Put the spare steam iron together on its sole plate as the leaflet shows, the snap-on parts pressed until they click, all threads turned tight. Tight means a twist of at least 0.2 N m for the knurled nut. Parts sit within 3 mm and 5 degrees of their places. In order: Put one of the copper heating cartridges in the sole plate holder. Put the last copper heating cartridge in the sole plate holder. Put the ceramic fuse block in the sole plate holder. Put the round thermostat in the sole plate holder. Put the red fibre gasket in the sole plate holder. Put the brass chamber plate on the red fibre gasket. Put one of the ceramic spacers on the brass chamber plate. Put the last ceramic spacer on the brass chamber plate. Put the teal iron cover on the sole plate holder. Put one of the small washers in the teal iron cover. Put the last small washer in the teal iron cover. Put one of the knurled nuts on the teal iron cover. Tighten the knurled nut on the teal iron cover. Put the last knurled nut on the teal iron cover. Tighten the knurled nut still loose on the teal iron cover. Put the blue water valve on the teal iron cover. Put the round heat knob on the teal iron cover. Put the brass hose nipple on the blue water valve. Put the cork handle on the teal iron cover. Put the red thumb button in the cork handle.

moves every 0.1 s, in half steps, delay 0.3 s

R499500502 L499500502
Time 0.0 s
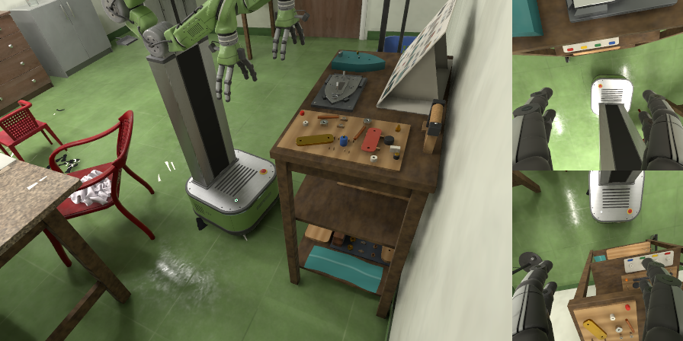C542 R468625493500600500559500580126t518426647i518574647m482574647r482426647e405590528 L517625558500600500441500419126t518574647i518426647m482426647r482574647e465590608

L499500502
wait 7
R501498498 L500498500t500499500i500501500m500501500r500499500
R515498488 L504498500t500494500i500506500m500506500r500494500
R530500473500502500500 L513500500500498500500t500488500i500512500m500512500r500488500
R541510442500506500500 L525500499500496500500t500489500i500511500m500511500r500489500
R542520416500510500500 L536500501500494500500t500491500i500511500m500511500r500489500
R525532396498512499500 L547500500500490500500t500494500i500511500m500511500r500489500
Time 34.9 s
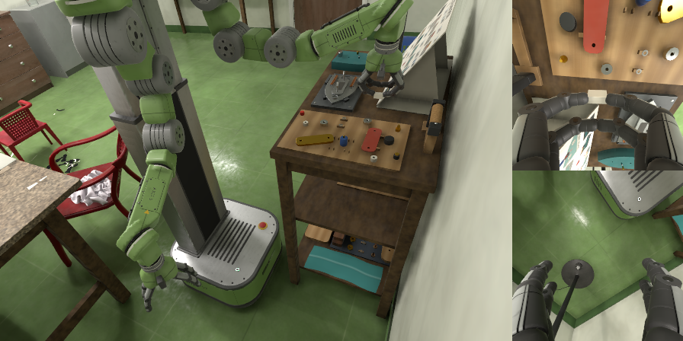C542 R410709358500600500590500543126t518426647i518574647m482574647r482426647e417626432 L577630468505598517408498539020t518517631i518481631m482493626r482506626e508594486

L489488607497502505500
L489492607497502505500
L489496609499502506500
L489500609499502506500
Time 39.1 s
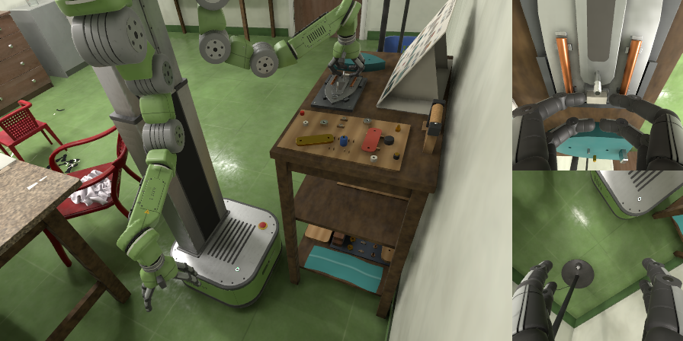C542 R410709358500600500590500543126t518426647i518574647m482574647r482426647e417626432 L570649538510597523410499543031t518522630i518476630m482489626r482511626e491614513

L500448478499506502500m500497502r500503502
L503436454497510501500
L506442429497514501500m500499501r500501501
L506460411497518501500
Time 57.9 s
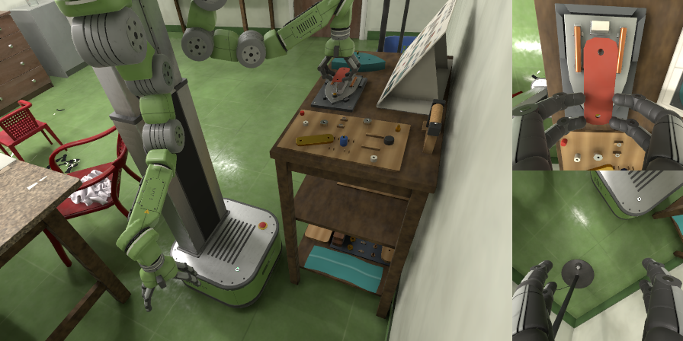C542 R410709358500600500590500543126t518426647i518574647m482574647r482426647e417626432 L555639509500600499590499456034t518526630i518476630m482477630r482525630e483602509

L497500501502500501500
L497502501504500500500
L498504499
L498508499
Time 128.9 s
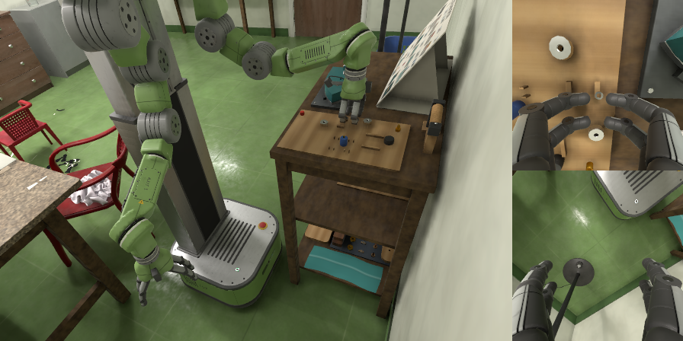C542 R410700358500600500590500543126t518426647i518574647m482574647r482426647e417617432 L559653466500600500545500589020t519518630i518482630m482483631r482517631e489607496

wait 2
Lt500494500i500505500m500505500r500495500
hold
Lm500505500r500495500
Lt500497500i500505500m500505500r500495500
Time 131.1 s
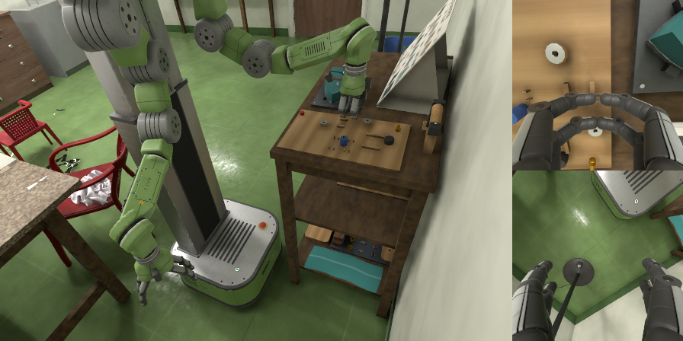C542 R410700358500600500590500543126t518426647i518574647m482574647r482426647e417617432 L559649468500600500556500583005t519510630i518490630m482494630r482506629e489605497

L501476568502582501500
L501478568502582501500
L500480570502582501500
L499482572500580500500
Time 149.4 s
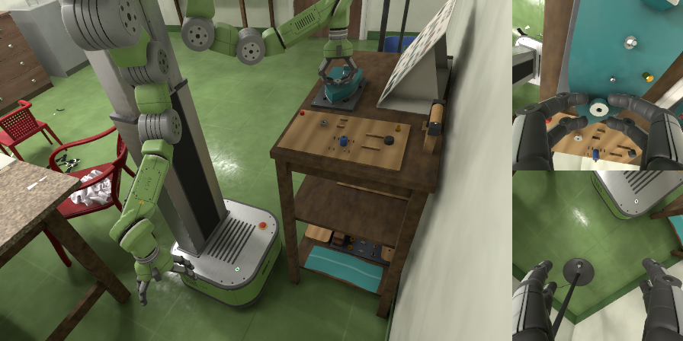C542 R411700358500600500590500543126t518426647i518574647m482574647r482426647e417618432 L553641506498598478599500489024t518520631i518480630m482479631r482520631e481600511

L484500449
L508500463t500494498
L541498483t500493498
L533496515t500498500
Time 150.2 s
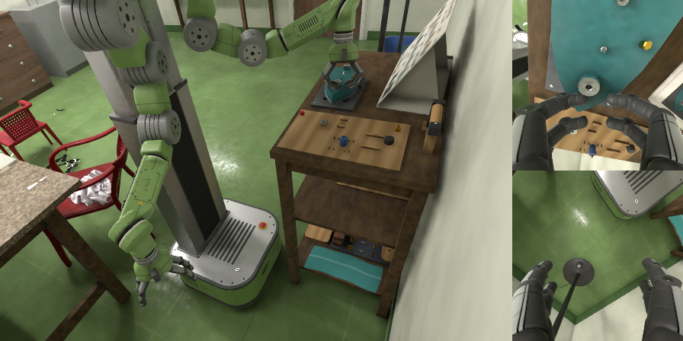C542 R410700358500600500590500543126t518426647i518574647m482574647r482426647e416618432 L556641497497597478599500489024t518519630i518479630m482479631r482520631e484601509

L454500515i500506498
L462500487i500502500
L490498463i500500501
L493498449
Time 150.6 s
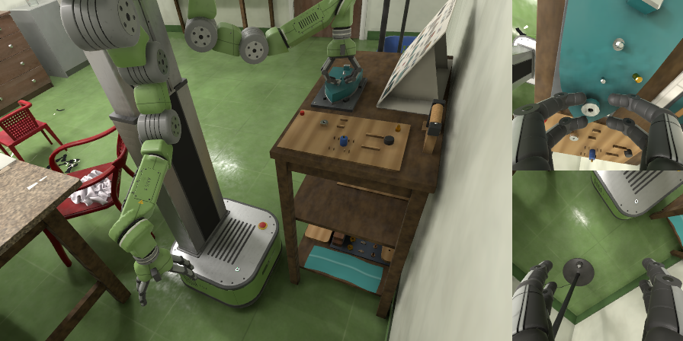C542 R410699358500600500590500544126t518426647i518574647m482574647r482426647e417618432 L556641506498597478599500489026t518521630i518479631m482479631r482520631e483600511

L483500446t500496499i500499500
L509500462t500493498
L542498484t500493498
L533498515t500498500
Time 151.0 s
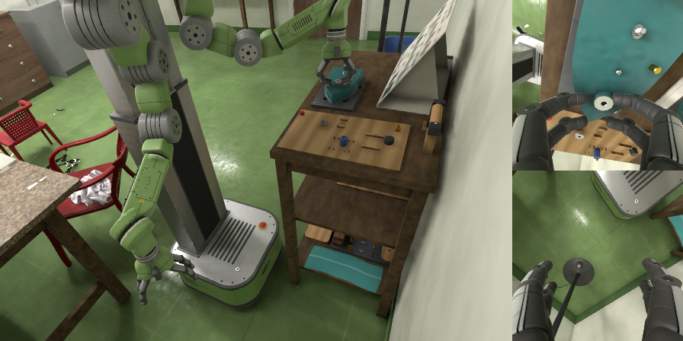C542 R411699359500600500590500544126t518426647i518574647m482574647r482426647e417618432 L552641502498598478599500489030t518526632i518480631m482479631r482520631e479601510

L505500539t500501500
L504500549
L513498549
L487498534i500507498
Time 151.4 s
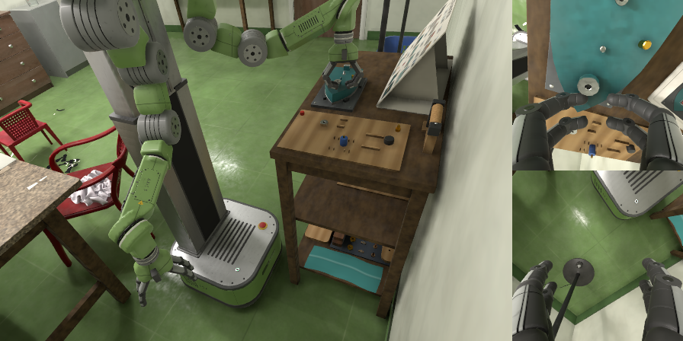C542 R410700358500600500590500543126t518426647i518574647m482574647r482426647e417618432 L556641497497598478599500489024t518519630i518479631m482479631r482520631e484601509

L454500515i500507498
L462500487i500502499
L492498464
L493498449i500499500
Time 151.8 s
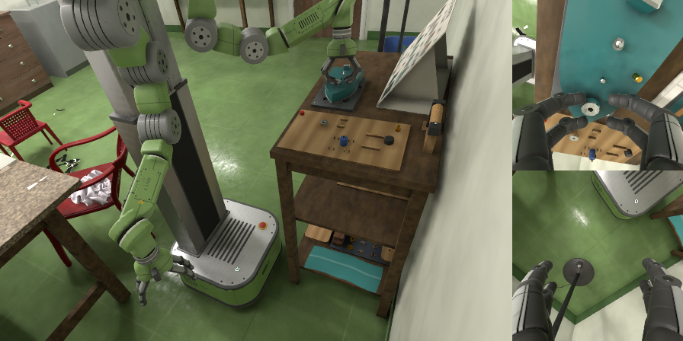C542 R410699358500600500590500544126t518426647i518574647m482574647r482426647e417618432 L556641506498597478599500489026t518520630i518478631m482479631r482520631e483600511

L483500446t500496499
L509500462t500493498
L541498485t500493498
L533498515t500498500
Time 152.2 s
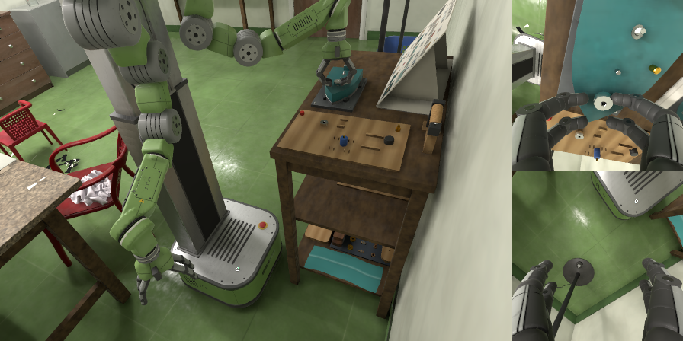C542 R411699359500600500590500544126t518426647i518574647m482574647r482426647e417618432 L552641502498598478599500489030t519526632i518480630m482479631r482520631e479601510

L505500539t500501500
L504500549
L513498549
L487498534i500507498
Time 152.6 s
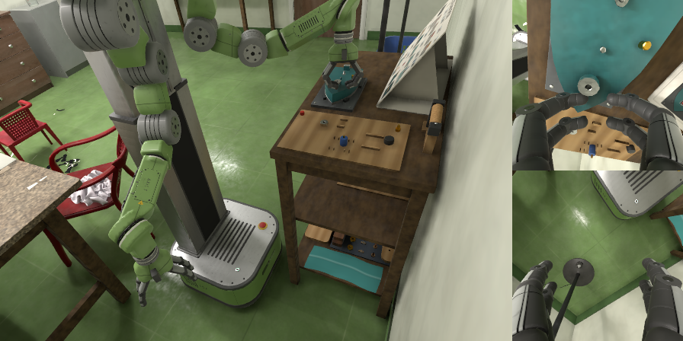C542 R410700358500600500590500543126t518426647i518574647m482574647r482426647e417618432 L556641497497597478599500489024t519519630i518479630m482479631r482520631e484601509

L454498515i500507498
L462500487i500502500
L492498464
L493498449i500499500
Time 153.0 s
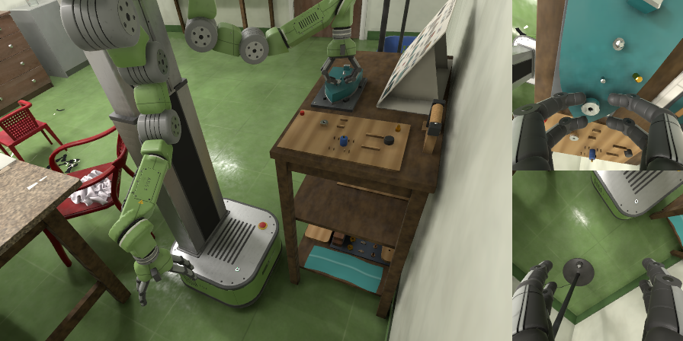C542 R410699358500600500590500544126t518426647i518574647m482574647r482426647e417618432 L556641506498597478599500489026t519520630i518478631m482479631r482520631e483600511

L480502447i500499500
L492500467t500494498
L514498491t500493498
L519496503t500497499
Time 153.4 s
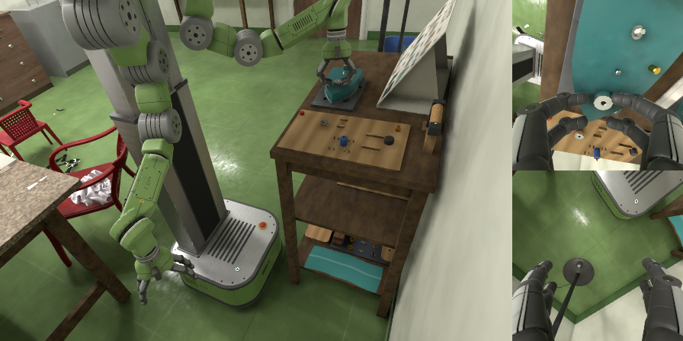C542 R411699359500600500590500544126t518426647i518574647m482574647r482426647e417618432 L552641502498598478599500489029t519526632i518481631m482479631r482520631e479601510

L509500505t499500500
Lt500501500
hold
L501498498
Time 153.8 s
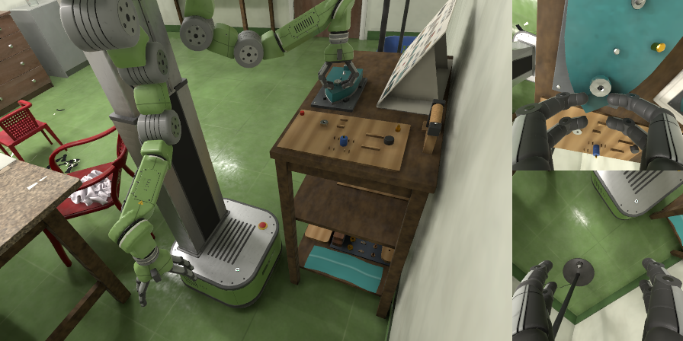C542 R410700358500600500590500543126t518426647i518574647m482574647r482426647e417618432 L553641497497598478599500489023t519519630i518480630m482479631r482520631e481601509

L513500493
L524500492
L511500513
L495500536
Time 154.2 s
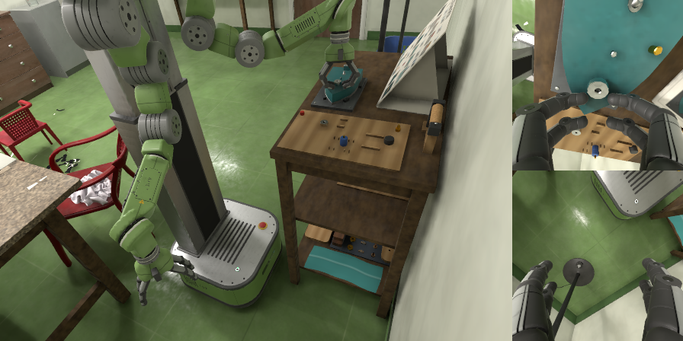C542 R410700358500600500590500543126t518426647i518574647m482574647r482426647e417618432 L554641498497597478599500489024t519520630i518480630m482479631r482520631e481601509

L501500550
L513498549i500505498
Re500502500 L495498531i500508498e495488506
L469500507i500507498
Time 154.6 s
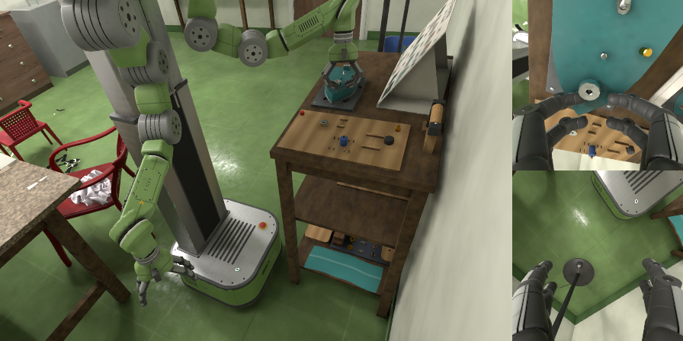C542 R410700358500600500590500543126t518426647i518574647m482574647r482426647e417618432 L556641499497597478599500489029t519520630i518475632m482479631r482520631e484601510

L464500470i500502499
L479498444i500499500
L503498452
L518500482
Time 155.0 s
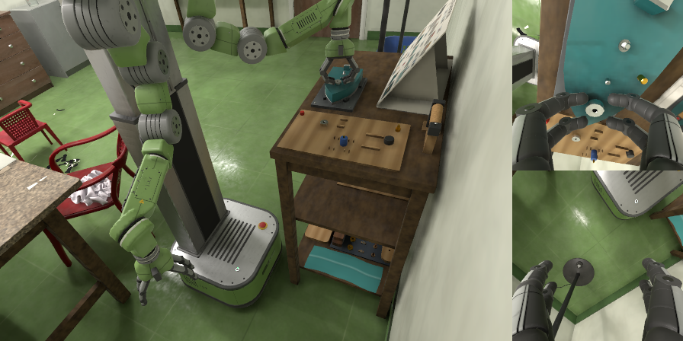C542 R411699358500600500590500543126t518426647i518574647m482574647r482426647e417618432 L554641506498597478599500489024t519520630i518480631m482479631r482520631e481600511

L521498524
L510500555
L493500548
L479498518i500505499
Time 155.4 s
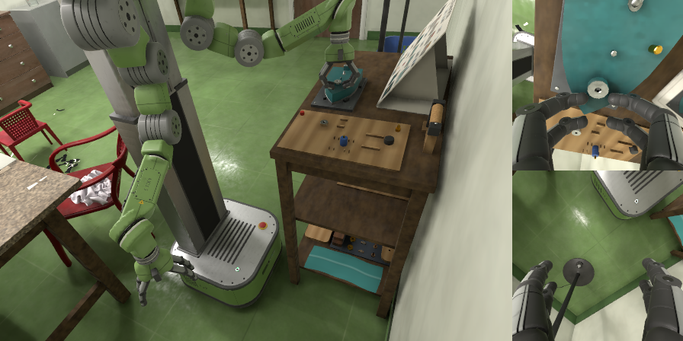C542 R410700358500600500590500543126t518426647i518574647m482574647r482426647e417618432 L554641498498598478599500489025t519520630i518480630m482479631r482520631e482601509

L477498475i500502500
L486498445
L503500452
L516500481
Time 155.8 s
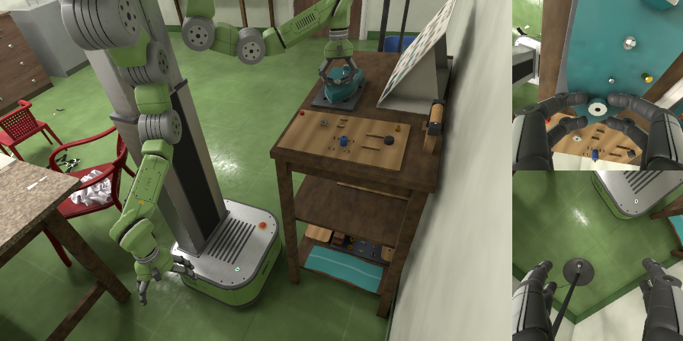C542 R410699358500600500590500543126t518426647i518574647m482574647r482426647e417618432 L553641505498597478599500489025t519520630i518480631m482479631r482520631e480600510

L520498526
L510500555i500499500
L493498548i500502499
L479498518i500504498
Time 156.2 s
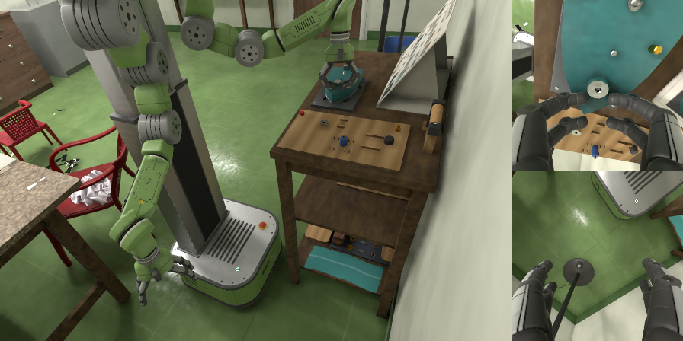C542 R410700358500600500590500543126t518426647i518574647m482574647r482426647e417618432 L554641498498598478599500489024t519520630i518480631m482479631r482520631e482601509

L477500475
L486500445
L503500452t500498500
L516500481
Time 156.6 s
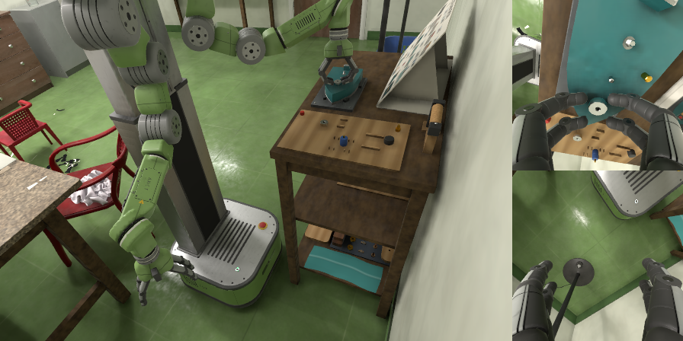C542 R410699358500600500590500543126t518426647i518574647m482574647r482426647e417618432 L554641505498597478599500489025t519520630i518479631m482479631r482520631e481600511

L518498525
L510500555
L493498548
L479498518
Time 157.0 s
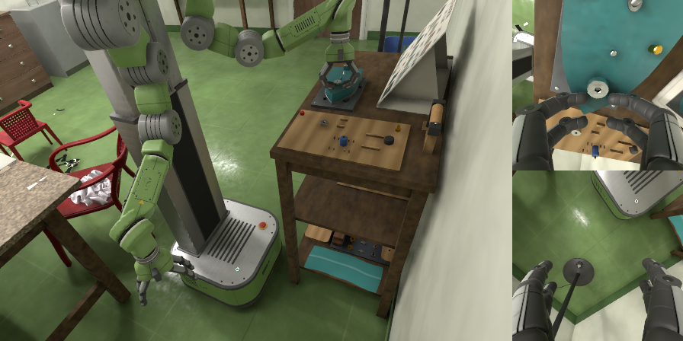C542 R410700358500600500590500543126t518426647i518574647m482574647r482426647e417618432 L554641498497598478599500489025t519520631i518480631m482479631r482520631e482601509

L477498475
L487498446
L503500452
L516500481
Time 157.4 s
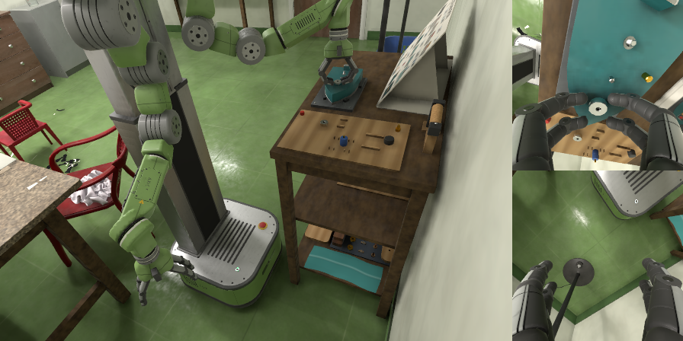C542 R410699358500600500590500543126t518426647i518574647m482574647r482426647e417618432 L553641505498597478599500489025t519520631i518479631m482479631r482520631e481600511

L518498525
L513500554
L498498542
L490498511500498500500
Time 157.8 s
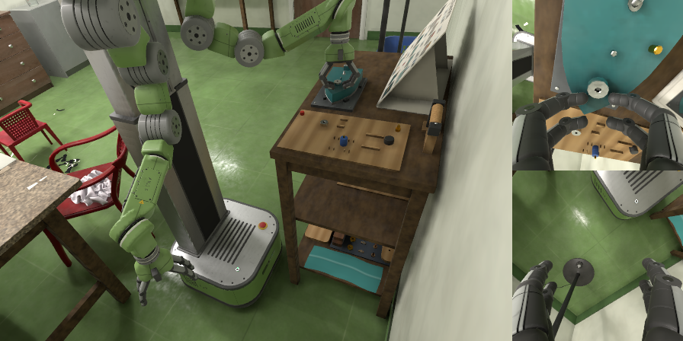C542 R410700358500600500590500543126t518426647i518574647m482574647r482426647e417618432 L554641498497598478599500489025t519521631i518480631m482479631r482520631e482601509

L490500488500486500500
L496500478500474500500
L499498484500468500500
L503498495500470500500
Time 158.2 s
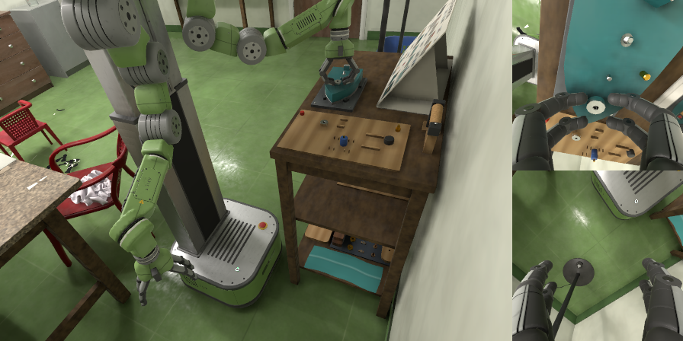C542 R410699358500600500590500543126t518426647i518574647m482574647r482426647e417618432 L555641504498597478599500490025t519520631i518479631m482479631r482520631e482600511

L502500501500482500500
hold
L499498502500498500500
hold
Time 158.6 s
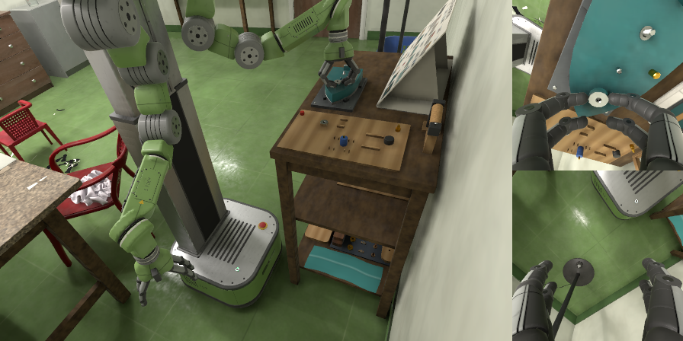C542 R410700358500600500590500543126t518426647i518574647m482574647r482426647e417618432 L555641501502597478599500510025t519520631i518480631m482479631r482520631e480603510

hold
Lt500497500i500503500m500503500r500497500
Lt500495500i500505500m500505500r500495500
Lt500498500i500502500m500505500r500495500
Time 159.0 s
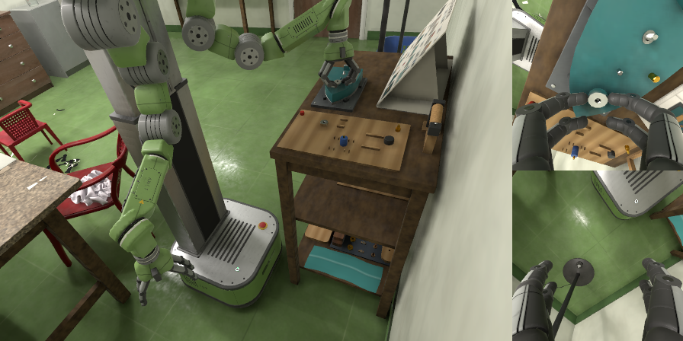C542 R410700358500600500590500543126t518426647i518574647m482574647r482426647e417618432 L555641502503597478599500514025t519520631i518480631m482479631r482520631e480604510

Lt500501499i500500499m500505500r500495500
Li500500499m500505500r500495500
Lm500505500r500495500
Lt500495498i500507497m500506497r500494497
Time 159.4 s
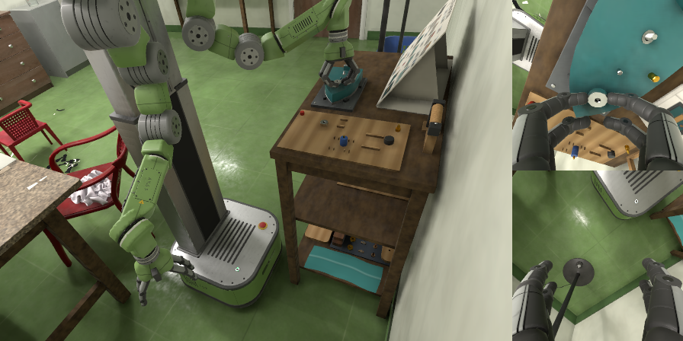C542 R410700358500600500590500543126t518426647i518574647m482574647r482426647e417618432 L555641502503598478599500513022t519519632i518480631m482484631r482516631e480604510

Lt500486493i500520489m500517488r500483488
Lt500479486i500530478m500526478r500474477
Lt500478484i500532475m500524480r500476479
L497498501t499476484i500534474m500524481r500476480
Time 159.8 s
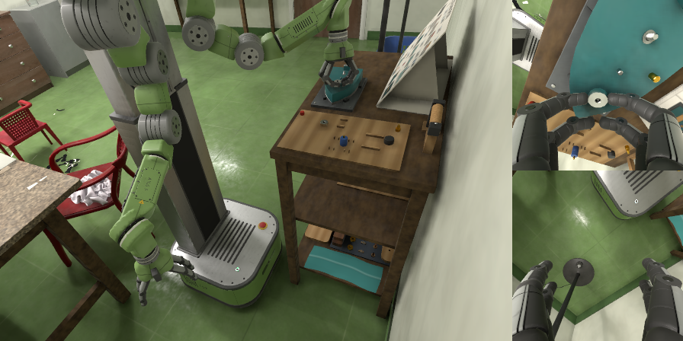C542 R410700358500600500590500543126t518426647i518574647m482574647r482426647e417618432 L555641502503598478599500513021t519518630i518481630m482490629r482509629e480604510

hold
hold
Lt499479484i500533476m500522483r500477482
Lt499481486i500530479m500520486r500480485
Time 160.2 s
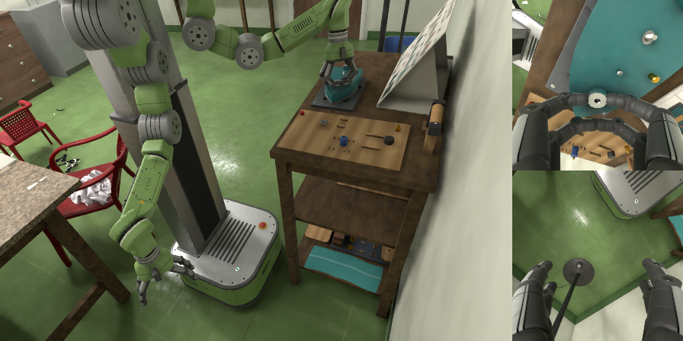C542 R410699358500600500590500543126t518426647i518574647m482574647r482426647e417618432 L555641502503597478599500513019t519516631i518481630m482494626r482505626e480604510

L496500500500504500500t499484489i500527483m500516489r500483488
L491500500500530500500t499487491i500523487m500513492r500486491
L488500501498558499500t499488493i500520489m500510494r500489493
L486500502498572499500t499487492i500521488m500511493r500488492
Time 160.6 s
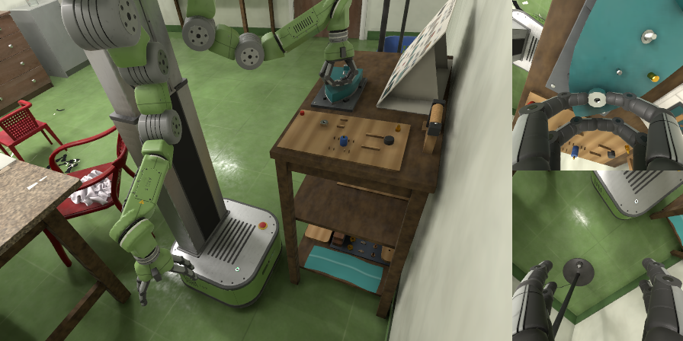C542 R410700358500600500590500543126t518426647i518574647m482574647r482426647e417618432 L555641502503598478599500513019t520516631i518481631m482494627r482505627e480604510

L487500504500576500500t499482489i500527483m500517488r500482487
L487500504500576500500t499480486i500529479m500520484r500480483
L488498505500574500500t500479486i500530479r500479483
L488498505498574499500t501478485i500531478m500521483r500478482
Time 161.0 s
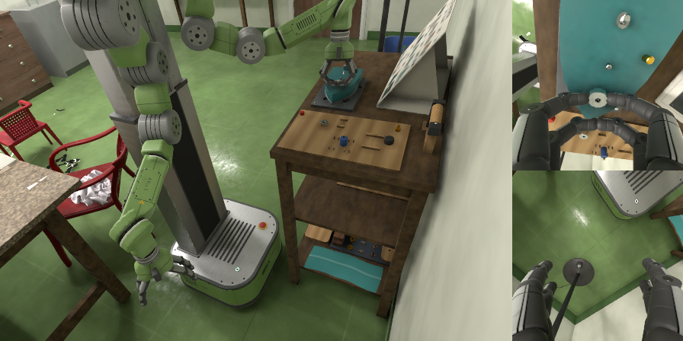C542 R410700358500600500590500543126t518426647i518574647m482574647r482426647e417618432 L553641502493597478596500472019t519517631i518482630m482494627r482505627e482599510

Re500502500 L489498508499576497500t501476483i500533475m500523480r500476479e509476496
L492500512501576498500i500534474m500524480e509486496
Re500500500 L494500511500570500500i500534473m500524479r500475478e512492495
L496500507500546500500t499476482e506496497
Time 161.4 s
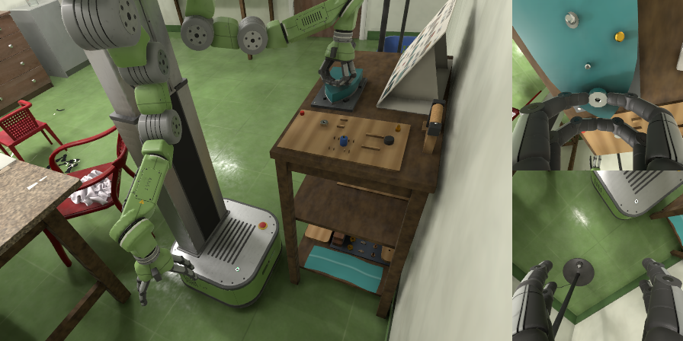C542 R410700358500600500590500543126t518426647i518574647m482574647r482426647e417618432 L551641503483597485567500426020t520518631i518482631m482494627r482505627e485591510

Lt499477482i500534473m500524480r500476479e501500498
L499498502500498500500t499479484i500532476m500522483r500478482
hold
hold
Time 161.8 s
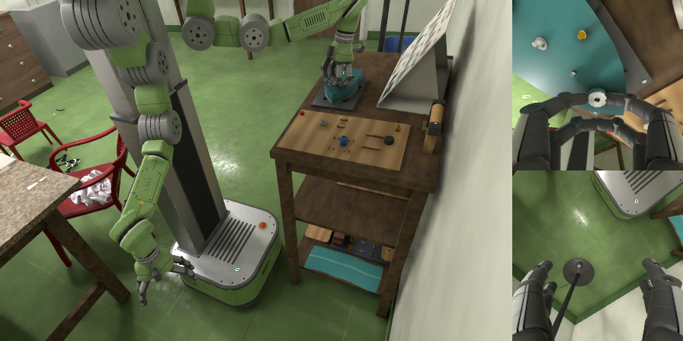C542 R410700358500600500590500543126t518426647i518574647m482574647r482426647e417618432 L550641505479597493533500405019t519516631i518481631m482494627r482505627e487589509

R499500502
hold
L499500502498502499500t497481486i501531477m500521484r500479483
L497500505498516499500t497484489i501527483m500516489r500483488
L498500508498534499500t497486491i501525485m500514491r500485490
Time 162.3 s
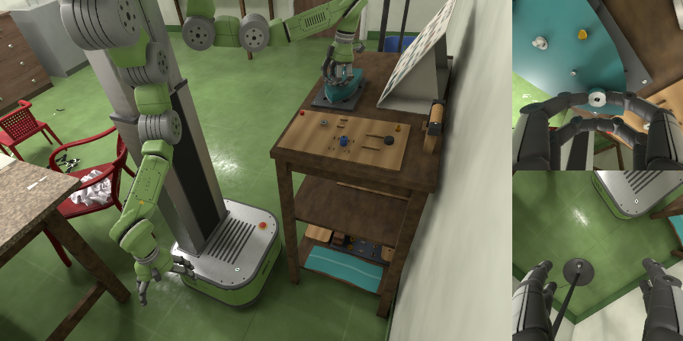C542 R410700358500600500590500543126t518426647i518574647m482574647r482426647e417618432 L550641504478597493534501406019t521516630i518481631m482494627r482505627e487589509

L497500510498546499500t498481486i501530478m500520485r500480484
L497498510498548499500t500481487i501528480m500518486r500481485e499492497
L495498506500534500500t501477484i501532474m500523480r500477479e497500496
L494496503501516498500t501476485i501532474m500524480r500476479
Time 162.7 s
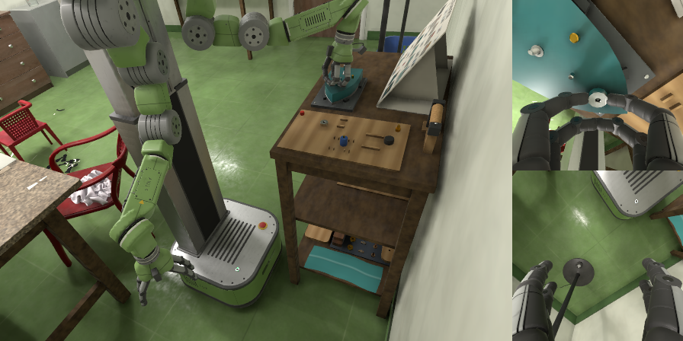C542 R410700358500600500590500543126t518426647i518574647m482574647r482426647e417618433 L550641506478597496518500402020t518518631i518482631m482494627r482505627e487588509

Li501533474m500524479r500475478
Lt501476485i501533473
L497498501
hold
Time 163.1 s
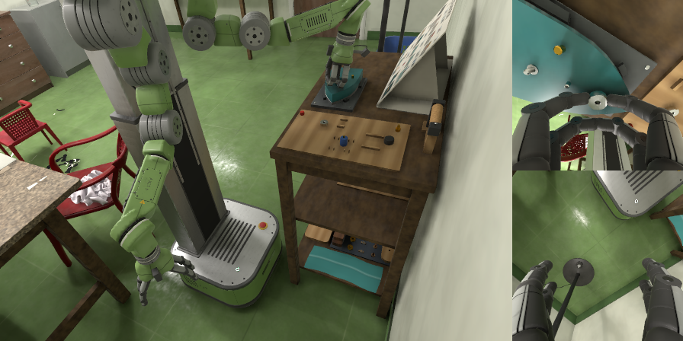C542 R411700358500600500590500543126t518426647i518574647m482574647r482426647e417618433 L550642506478597500498500400019t517518630i518483631m482494627r482505627e487587508

hold
hold
L497498501500500500500
hold
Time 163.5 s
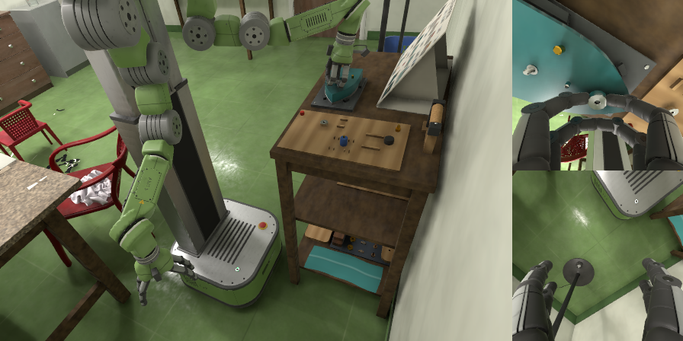C542 R410700358500600500590500543126t518426647i518574647m482574647r482426647e417618433 L550642506478598499498499400019t517517630i518483631m482494627r482505627e487587508

hold
Lm500523479r500476478
Lm500522479r500477478
L497498501500500500500i500534472
Lr500478478
